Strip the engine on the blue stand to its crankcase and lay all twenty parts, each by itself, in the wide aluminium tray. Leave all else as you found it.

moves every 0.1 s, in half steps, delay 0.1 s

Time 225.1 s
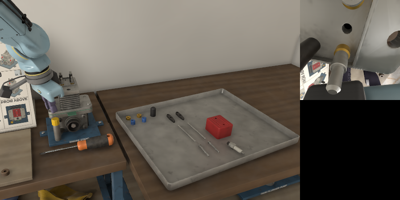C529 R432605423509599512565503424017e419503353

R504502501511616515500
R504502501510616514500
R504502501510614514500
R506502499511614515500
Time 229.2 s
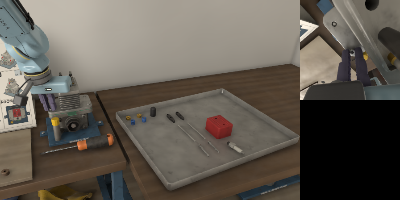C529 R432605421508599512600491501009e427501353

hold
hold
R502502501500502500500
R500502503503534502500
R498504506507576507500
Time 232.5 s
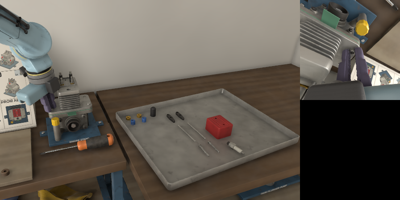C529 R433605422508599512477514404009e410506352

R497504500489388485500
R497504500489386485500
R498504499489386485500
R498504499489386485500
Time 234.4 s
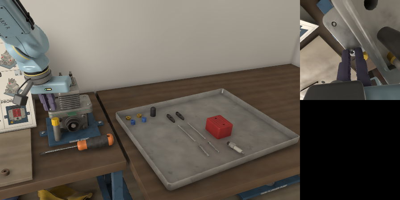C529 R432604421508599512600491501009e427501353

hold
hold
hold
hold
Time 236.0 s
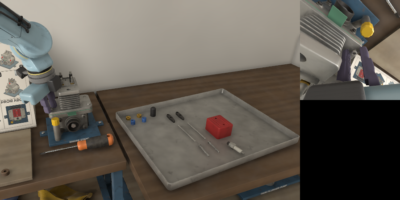C529 R434605423509599512459514410017e408508353

R502502497510614514500
R502502494511612513500
R501502496511604513500
R498502496507562507500
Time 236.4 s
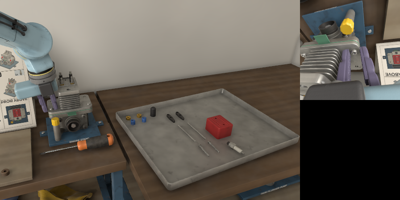C529 R435605422509599511405512472017e397514353

R498502499503520502483
R498500499
hold
hold
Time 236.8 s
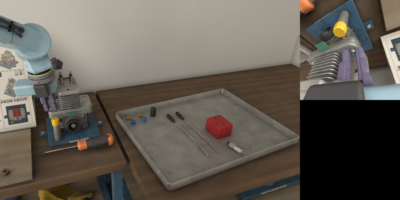C529 R434605421509599512401510490010e393516353

hold
hold
R500502500498490499500
R499502502495448494500
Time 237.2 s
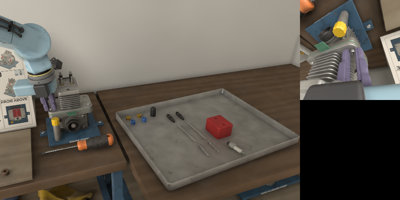C529 R434605422509599512401510489009e393516353

R500502503491406489500
R499502504489388485500
R498502503489384485500
R498502503490386483500
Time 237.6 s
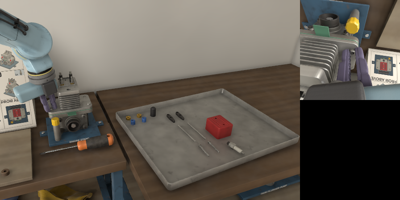C529 R434605422508599512431514429009e401511353

R499502502490388483500
R497504500489386485500
R497504500489384485500
R498504499489384485500
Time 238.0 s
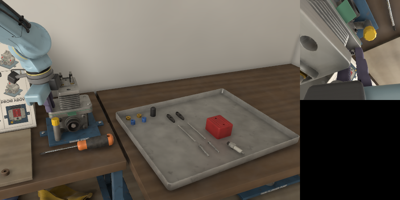C529 R433605422509599512510511401009e411506352

R498504499489386485500
R500504497489384485500
R500504497489384485500
R501504496489384485500
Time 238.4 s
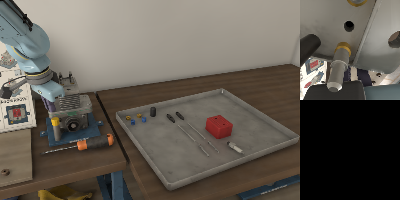C529 R432605422509599512588498452009e423502353

R502504497490396486500
R503502500494440491500
R502502501498480496500
hold
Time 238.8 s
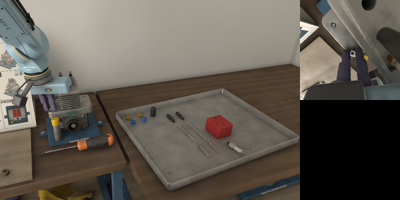C529 R432605421508599512600492499009e427501353

hold
R502502501498502499510
R502502501500502500508
R502502501501502498500
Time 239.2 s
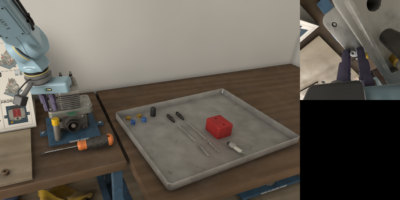C529 R431605421508599511600491501017e428501353

hold
R502502501500512500500
R502502504505554506500
R500502507509596511500
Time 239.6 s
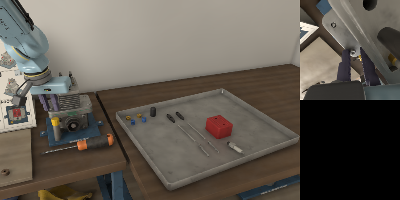C529 R431605421509599511599492493018e427501353

R501502508511614513500
R503502507510618514500
R504500508511616515500
R504502505512616514500
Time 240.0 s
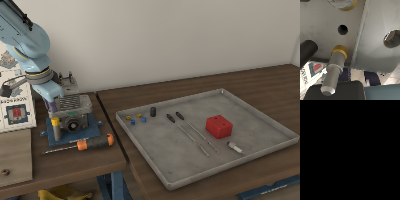C529 R432605423509599511562503422018e420503353

R503502502511616513500
R506502499510616514500
R506502499511616515500
R506502499511616515500
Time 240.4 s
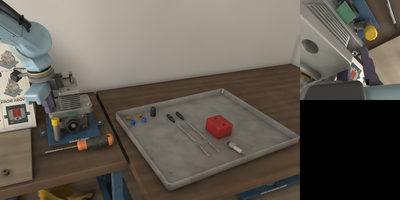C529 R433605423510599511481513403018e410506353

R505502496511614515500
R503502495512612514500
R502502494512614514500
R501502496511602513500
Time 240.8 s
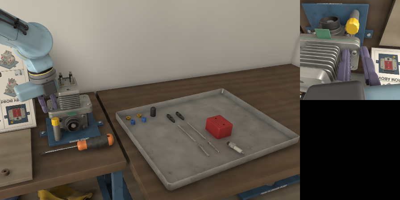C529 R435605422509599511408513463018e397513353

R500502497507562507500
R496500499502520504483
hold
R500500500500500500500
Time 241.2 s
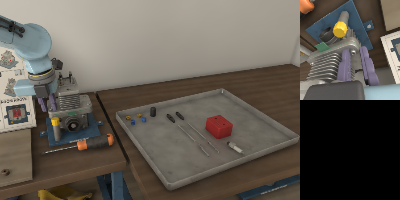C529 R434605422509599512401510490014e393516353

hold
R500502500
hold
R500502500500488497500
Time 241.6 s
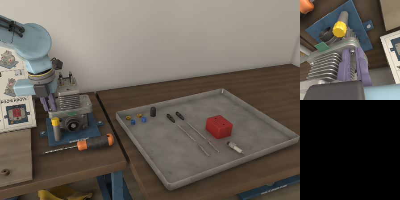C529 R434605422509599512401510490009e393516353

R500502503495448494500
R499502504491406489500
R499502504489388485500
R498502503490384483500
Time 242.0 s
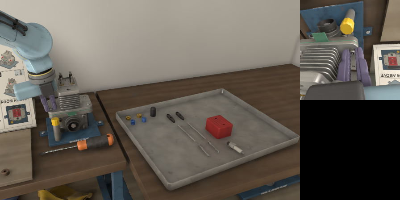C529 R434605422508599512417513445009e399512353

R498502503490386483500
R499502502489388485500
R497504500489384485500
R497504500490386486500
